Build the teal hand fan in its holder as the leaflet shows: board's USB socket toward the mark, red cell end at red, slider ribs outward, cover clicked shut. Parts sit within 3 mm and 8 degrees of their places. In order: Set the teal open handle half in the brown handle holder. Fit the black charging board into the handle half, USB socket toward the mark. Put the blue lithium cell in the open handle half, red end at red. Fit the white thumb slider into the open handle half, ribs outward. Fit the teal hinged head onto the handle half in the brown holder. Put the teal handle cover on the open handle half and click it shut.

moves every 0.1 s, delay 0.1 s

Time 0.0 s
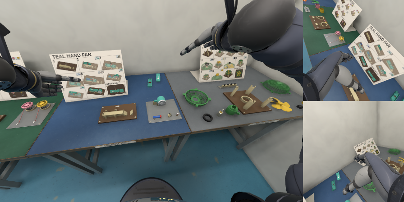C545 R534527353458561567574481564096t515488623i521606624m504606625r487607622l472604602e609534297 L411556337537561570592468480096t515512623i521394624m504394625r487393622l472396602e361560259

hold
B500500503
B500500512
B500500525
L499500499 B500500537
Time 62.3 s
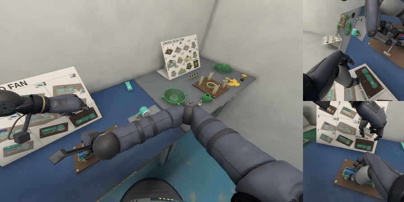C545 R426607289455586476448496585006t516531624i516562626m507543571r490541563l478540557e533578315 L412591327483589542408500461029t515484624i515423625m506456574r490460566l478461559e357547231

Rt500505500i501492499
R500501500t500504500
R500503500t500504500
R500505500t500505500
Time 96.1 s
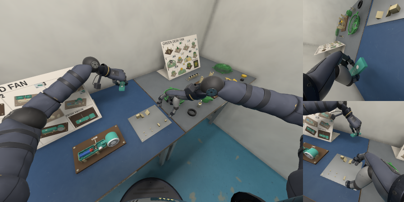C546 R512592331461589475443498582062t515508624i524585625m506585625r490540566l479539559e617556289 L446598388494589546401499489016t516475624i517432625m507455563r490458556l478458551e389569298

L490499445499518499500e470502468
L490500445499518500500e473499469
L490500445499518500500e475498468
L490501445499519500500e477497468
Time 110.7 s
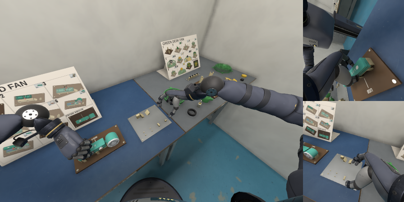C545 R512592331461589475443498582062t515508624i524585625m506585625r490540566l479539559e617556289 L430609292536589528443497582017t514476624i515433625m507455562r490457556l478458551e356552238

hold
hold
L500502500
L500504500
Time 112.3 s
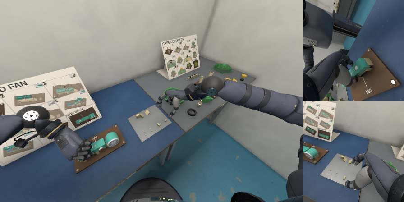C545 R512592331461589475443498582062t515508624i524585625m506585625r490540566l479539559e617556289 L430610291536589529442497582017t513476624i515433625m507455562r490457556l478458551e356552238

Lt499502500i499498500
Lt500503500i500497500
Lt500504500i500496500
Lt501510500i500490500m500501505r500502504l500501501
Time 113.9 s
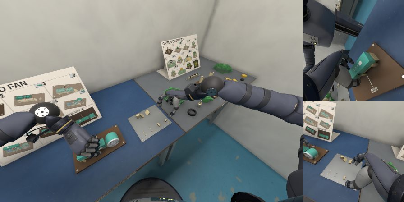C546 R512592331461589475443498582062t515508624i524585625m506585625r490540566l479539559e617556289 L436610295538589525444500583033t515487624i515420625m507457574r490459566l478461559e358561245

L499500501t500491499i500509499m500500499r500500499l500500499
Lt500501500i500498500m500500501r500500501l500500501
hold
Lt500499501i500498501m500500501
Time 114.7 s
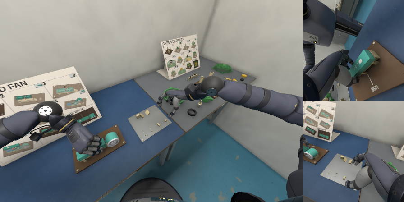C545 R512592331461589475443498582062t515508624i524585625m506585625r490540566l479539559e617556289 L436611296538589525444500583023t515478624i515424625m506457575r490460567l479461560e358562246

Lt501480495i502523495r500500497l500500497
Lt502474492i503526492m500500497r500500497l501500497
Lt502474492m500500497r500500497
Lt502473492i504525493m500500497r500500497l501499498
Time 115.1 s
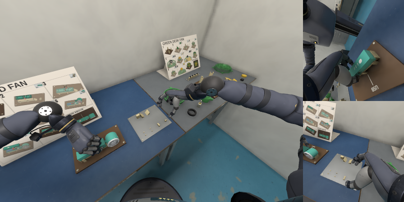C545 R512592331461589475443498582062t515508624i524585625m506585625r490540566l479539559e617556289 L436611296538589525444500583018t515476624i515429625m506457572r490460563l479461557e358562246

Lt502476493i504523493m500500497r500500497l500500498
Lt502478494i504521494m500500497r500500497l500500498
Lt500501500i500501500m500500503r500500502l500500502
Lt500501501m500500506l500501503
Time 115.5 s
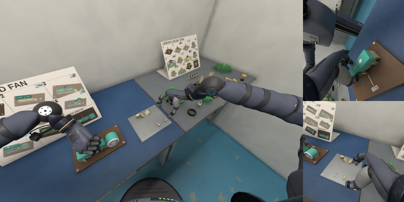C545 R512592331461589475443498582062t515508624i524585625m506585625r490540566l479539559e617556289 L436610296538589525444500583018t515475624i515429625m507457568r490460560l479460555e358562246

Li500502501
Lm500500502r500500502l500500502
L500500500i500504500m500499501r500500502l500500502
hold
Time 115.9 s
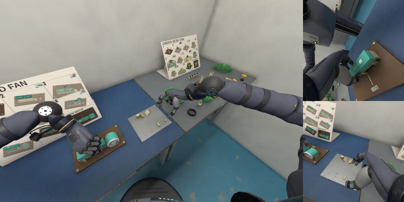C545 R512592331461589475443498582062t515508624i524585625m506585625r490540566l479539559e617556289 L436611296538589525444500583021t515478625i515428626m507457573r491460563l479461558e358562246

Lt500499499i500502499r500500502
Lt500499499
hold
hold
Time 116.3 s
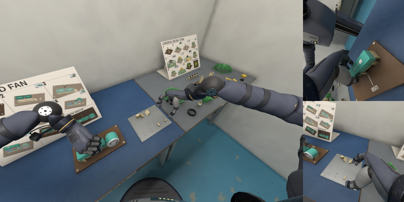C545 R512592331461589475443498582062t515508624i524585625m506585625r490540566l479539559e617556289 L436610296538589525444500583022t515478625i515428626m507456574r491460565l479461559e358562246

Lt500501500i501500500
hold
Lt501508500i501493500
Lt500508500i500491500
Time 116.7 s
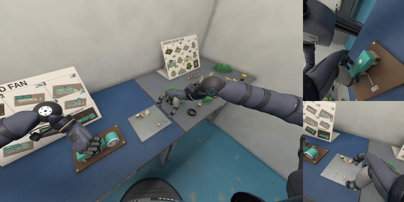C545 R512592331461589475443498582062t515508624i524585625m506585625r490540566l479539559e617556289 L436611296538589525444500583023t515479624i515428626m507456574r491460566l479461559e358562246

hold
Li500497500
hold
Li500501500
hold
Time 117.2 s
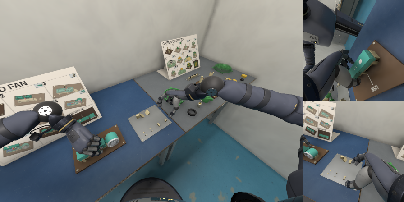C545 R512592331461589475443498582062t515508624i524585625m506585625r490540566l479539559e617556289 L436611296538589525444500583035t515487624i516420626m507456574r491460566l479461559e358562246

hold
L500491500
L500480499t500504500i499495500
L497469498t500508500i499491500
L494463496t500508500
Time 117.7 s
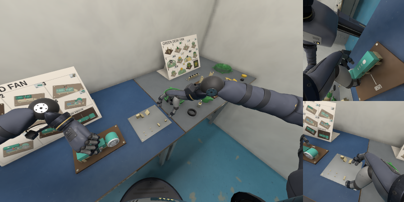C546 R512592331461589475443498582062t515508624i524585625m506585625r490540566l479539559e617556289 L436605296538589525444500583037t515489624i515417626m507456574r491460566l479461559e358561246

L490461493i500495500
L488464491
L489472492
L492481494
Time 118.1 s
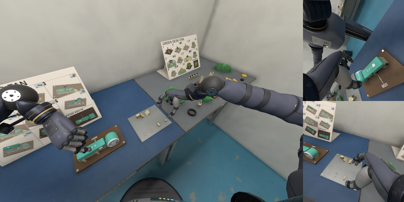C545 R512592331461589475443498582062t515508624i524585625m506585625r490540566l479539559e617556289 L432591293538589526444500583047t515495624i515411626m507456574r491460566l479461559e357554242

L496490497
L498497499
hold
hold
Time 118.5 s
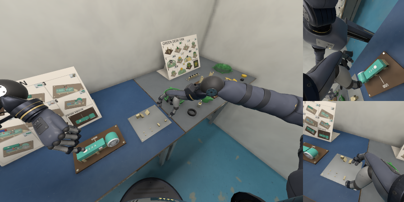C546 R512592331461589475443498582062t515508624i524585625m506585625r490540566l479539559e617556289 L430585292538589525444500583048t515496624i515411626m507456574r491460566l479461559e356551239

hold
hold
hold
hold
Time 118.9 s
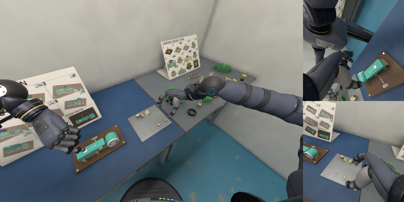C545 R512592331461589475443498582062t515508624i524585625m506585625r490540566l479539559e617556289 L430586292538589525444500583048t515496624i515411626m507456574r491460566l479461559e356551239

hold
hold
hold
hold
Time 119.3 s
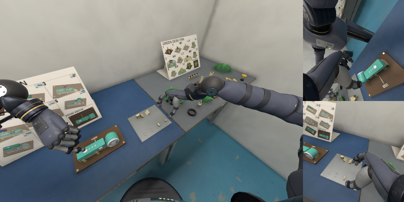C545 R512592331461589475443498582062t515508624i524585625m506585625r490540566l479539559e617556289 L430586292538589525444500583048t515496624i515411626m507456574r491460566l479461559e356551239

done
